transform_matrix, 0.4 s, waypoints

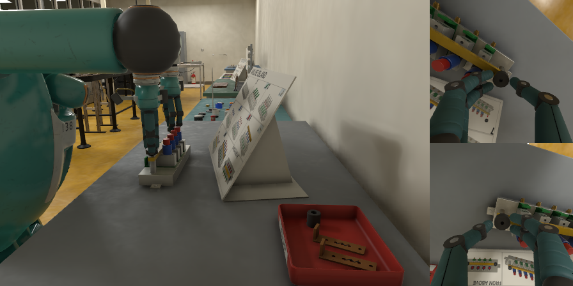R 337 -63 99, 0 1 -100, 3 100 1, 28, tips 0 -23 145, 12 22 146, -12 22 147. L 408 162 98, 1 -1 -100, -22 98 -1, 28, tips 0 23 146, 12 -22 146, -12 -21 146. Base. Camera 322 -855 317, 21 94 -27, 98 -22 -2
right matrix: -0.999 0.033 0.003 0.337 0.033 0.999 0.009 -0.063 -0.003 0.009 -1.000 0.099; gripper: 0.028; thumb: 0.000 -0.023 0.145; index: 0.012 0.022 0.146; middle: -0.012 0.022 0.147
left matrix: -0.976 -0.218 0.007 0.408 -0.218 0.976 -0.006 0.162 -0.005 -0.007 -1.000 0.098; gripper: 0.028; thumb: 0.000 0.023 0.146; index: 0.012 -0.022 0.146; middle: -0.012 -0.021 0.146
base: 0.000 0.000 0.000

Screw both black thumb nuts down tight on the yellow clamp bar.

right matrix: -0.602 -0.799 -0.001 0.339 -0.799 0.602 0.007 -0.062 -0.005 0.005 -1.000 0.100; thumb: 0.000 -0.022 0.145
left matrix: -0.384 -0.923 0.005 0.407 -0.923 0.384 -0.005 0.162 0.003 -0.006 -1.000 0.099; thumb: 0.000 0.023 0.145; index: 0.012 -0.021 0.146
